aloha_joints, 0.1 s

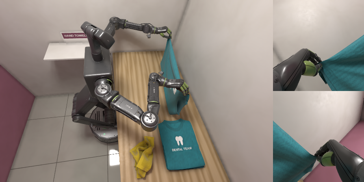R joints 95 49 -91 123 2 -107 74, 553 -279 357, 61 -57 -55, 59 -14 79, 0, tips 10 49 122, 21 55 127, 3 54 127, -12 47 122, -27 49 109. L joints 107 68 -104 95 26 -8 67, 648 316 355, 74 -21 -64, -59 23 -77, 0, tips 20 -49 120, 24 -62 127, 4 -52 123, -13 -52 121, -28 -53 109. Torso joints 405. Base. Camera 107 -666 1020, 16 54 -82, 98 -19 7
[1.859, 1.191, -1.822, 1.658, 0.458, -0.145, 1.174, 0.00, 0.020, -0.049, 0.120, 0.024, -0.062, 0.127, 0.004, -0.052, 0.123, -0.013, -0.052, 0.121, -0.028, -0.053, 0.109, 1.662, 0.847, -1.590, 2.146, 0.035, -1.864, 1.298, 0.00, 0.010, 0.049, 0.122, 0.021, 0.055, 0.127, 0.003, 0.054, 0.127, -0.012, 0.047, 0.122, -0.027, 0.049, 0.109, 0.405, 0.000, 0.000, 0.000]

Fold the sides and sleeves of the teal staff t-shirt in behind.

[1.811, 1.228, -1.787, 1.707, 0.431, -0.162, 1.181, 0.00, 0.021, -0.079, 0.101, 0.019, -0.034, 0.114, 0.005, -0.046, 0.120, -0.013, -0.052, 0.121, -0.027, -0.053, 0.109, 1.635, 0.854, -1.596, 2.191, 0.025, -1.900, 1.311, 0.00, 0.017, 0.062, 0.116, 0.019, 0.040, 0.121, 0.004, 0.045, 0.123, -0.012, 0.047, 0.122, -0.027, 0.050, 0.109, 0.405, 0.000, 0.000, 0.000]
